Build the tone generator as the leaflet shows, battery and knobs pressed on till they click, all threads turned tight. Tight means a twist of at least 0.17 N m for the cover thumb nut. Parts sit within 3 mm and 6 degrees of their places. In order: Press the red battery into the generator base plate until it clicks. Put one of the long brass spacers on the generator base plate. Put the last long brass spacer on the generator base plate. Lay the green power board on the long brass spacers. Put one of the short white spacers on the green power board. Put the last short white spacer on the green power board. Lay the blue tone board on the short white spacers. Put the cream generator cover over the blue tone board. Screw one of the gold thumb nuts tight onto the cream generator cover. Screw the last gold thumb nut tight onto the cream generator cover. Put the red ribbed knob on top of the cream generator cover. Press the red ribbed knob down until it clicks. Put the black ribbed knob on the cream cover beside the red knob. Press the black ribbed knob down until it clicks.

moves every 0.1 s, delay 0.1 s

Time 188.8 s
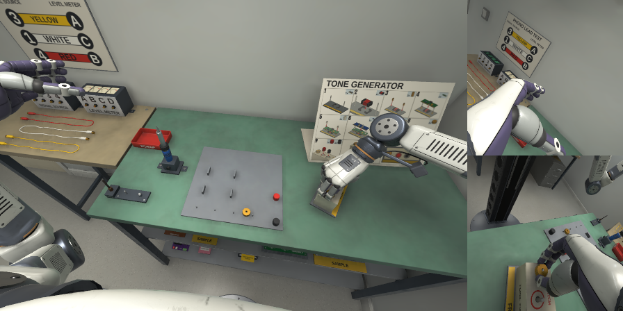C550 R570630325501600500406501466016t515531624i524562625m506563625r490540559l479540553e628564267 L414550346567533566568506427096t515512623i521394624m504394625r487393622l472396602e398618278

R500500501501553501500
R500500501501548500500r499501499l500501499
R500500501500542500500
R500500501500539500500
R500500501500538500500t502519493r500502499
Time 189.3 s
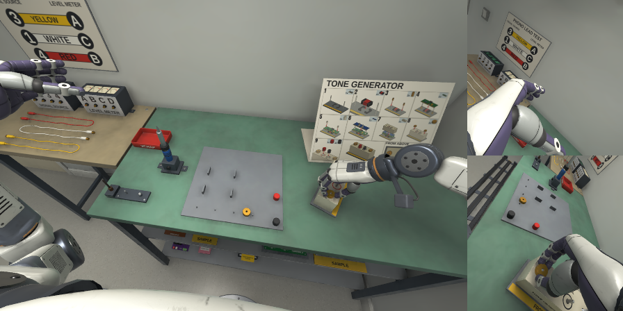C550 R571630325501600500413501550016t515531624i523562625m506563625r490541557l478542551e636560250 L414550346567533566568506427096t515512623i521394624m504394625r487393622l472396602e398618278

R500500501500536500500e503504488
R500501501500536500500e501514491
R500501501500539500500e498522496
R501500501500543500500e496525502
R501500501500547500500
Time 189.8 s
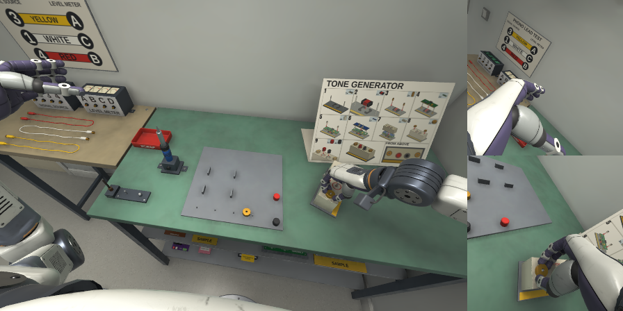C550 R570630324500600499462501593016t515531624i523562625m506562625r490543556l478542551e636564244 L414550346567533566568506427096t515512623i521394624m504394625r487393622l472396602e398618278

R501500502501551500500
R501500502501553500500
R501500501500553500500e478523545
R501500501500539499500
hold
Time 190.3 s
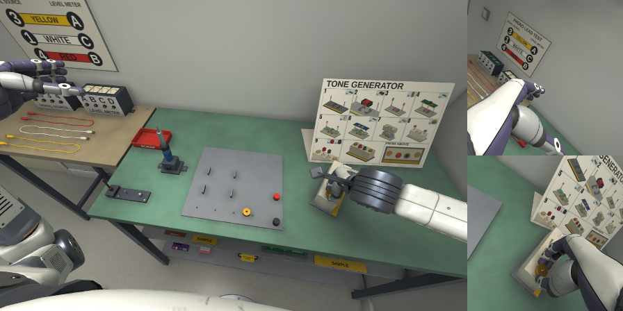C550 R570630325499600500548500587016t515531624i523562625m506562625r490543556l478542551e629577258 L414550346567533566569507427096t515512623i521394624m504394625r487393622l472396602e398618278

R501499501499504499500
hold
R502500501
R501500501500500500500t501513496i499494498m500494498
R501499501t500503500i500499500m500499500
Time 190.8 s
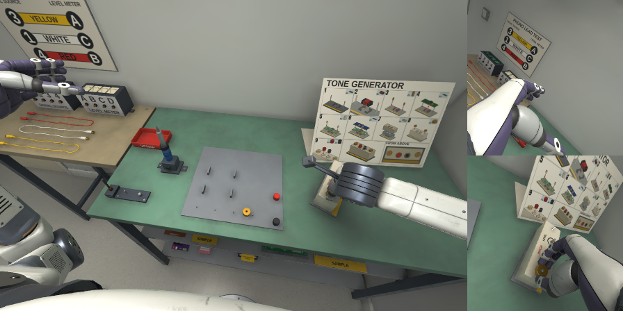C550 R570630325500600500562500579016t514531624i523562625m506562625r490543556l478542551e627579262 L414550346567533566568506427096t515512623i521394624m504394625r487393622l472396602e398618278

Rt500499500i500502500m500502500
R501499500t500497500i500504500m500504500
R501499500500497500500t500495499i500507500m500507500r500500501l500500501
R500499500500488500500t501495499i500507500m500507500r500498504l501498503
R500500500499477500500t501496500r500499503l501497504
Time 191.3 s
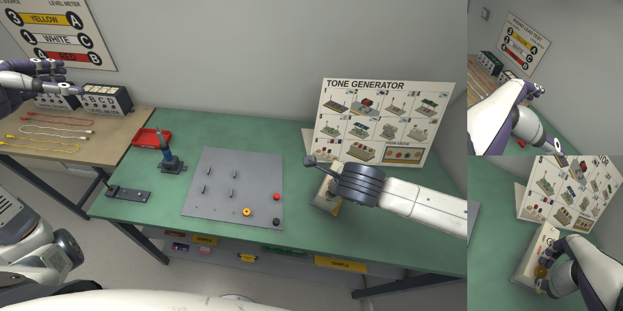C550 R571629325500600501561499579025t514526624i523566625m506566625r490543556l478542551e627579262 L414550346567533566568506427096t515512623i521394624m504394625r487393622l472396602e398618278

R501501499499463500500r500498506l500499503
R501501499500452500500t500500501m501500500l500500502e519473462
R500500499500448501500r500500504l500500502
R500500499500449501500r500500502e511473474
R500500500500455501500r500500502l500500502e508475485
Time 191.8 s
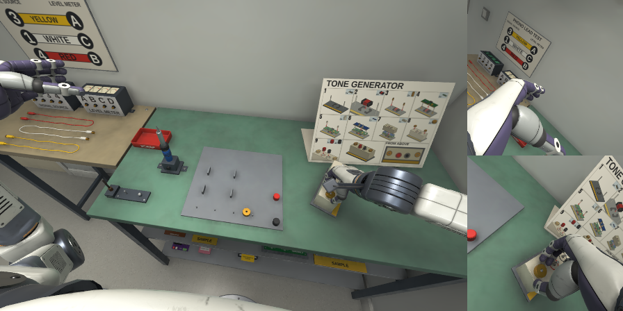C550 R570630325501600499499501600033t515523625i523570625m506571625r490540563l478540556e634569248 L414550346567533566568506427096t515512623i521394624m504394625r487393622l472396602e398618278

R500499501501460501500r500500502e504477496
R500499501500464501500l500500502e501482504
R501500501500465501500
R501500500500466501500l501500501
R500500500500464500500
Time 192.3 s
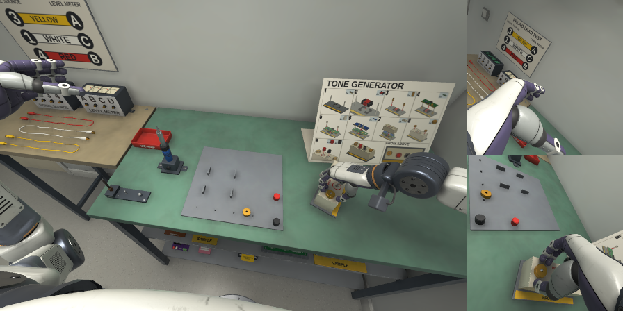C550 R571630325501600499433501574033t515523625i523571625m507570625r490541566l478540559e636559246 L414550346567533566568506427096t515512623i521394624m504394625r487393622l472396602e398618278

R499500500500460500500l501499501
R499500500500456501500
R499500501500452501500e489507532
R499500500500448500500
R499500500500446500500
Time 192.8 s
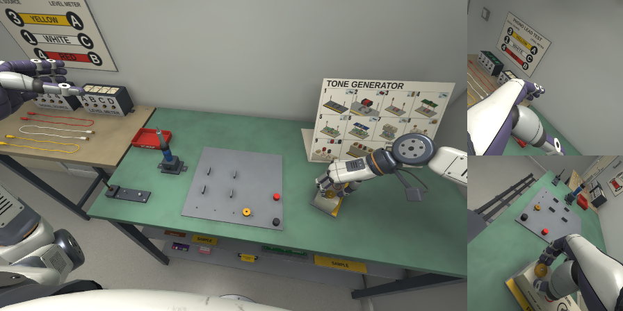C550 R571630325500600500401500511033t515523625i523571625m507570625r490540566l479539560e633562257 L414550346567533566568506427096t515512623i521394624m504394625r487393622l472396602e398618278

R500500500500446500500e478502543
R500500500500447500500
R500500500500447499500
R500501500500446499500e473499537
R501501500500446499500
